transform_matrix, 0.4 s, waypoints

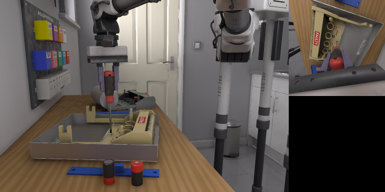R 630 -118 173, -1 0 -100, 100 -5 -1, 31. Base. Camera 861 565 278, -45 -87 -19, -89 46 -1
matrix: 0.054 0.999 -0.008 0.630 0.999 -0.054 0.001 -0.118 0.001 -0.008 -1.000 0.173; gripper: 0.031
base: 0.000 0.000 0.000

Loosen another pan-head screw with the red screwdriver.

matrix: 0.399 0.917 -0.005 0.629 0.917 -0.399 -0.006 -0.119 -0.007 -0.002 -1.000 0.186; gripper: 0.021
